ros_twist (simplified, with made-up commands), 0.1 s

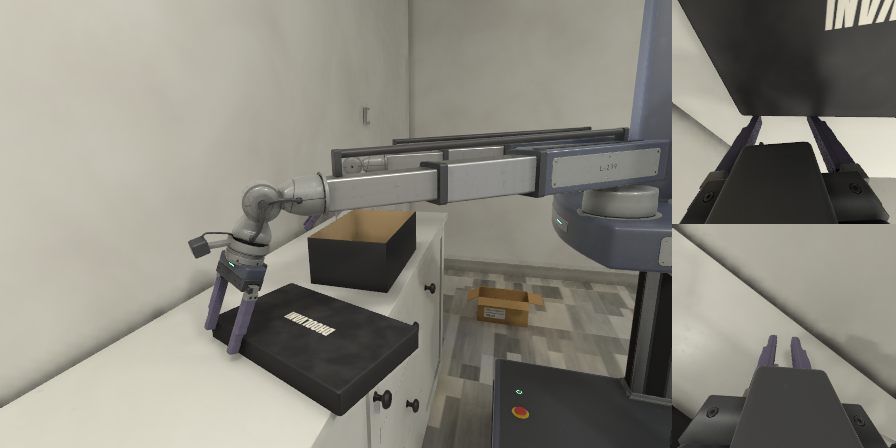R 864 109 63, 61 22 -76, 51 -84 16, 20. L 721 698 32, 29 23 -93, -91 37 -20, 67. Camera 303 1128 357, 40 -88 -25, -92 -40 -6

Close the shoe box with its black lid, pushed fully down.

right_twist: {linear: {x: 0.000, y: 0.000, z: 0.000}, angular: {x: 0.00, y: 0.00, z: 0.00}}
right_gripper: {position: 0.020}
left_twist: {linear: {x: -0.010, y: -0.042, z: -0.001}, angular: {x: 0.01, y: 0.01, z: -0.07}}
left_gripper: {position: 0.067}
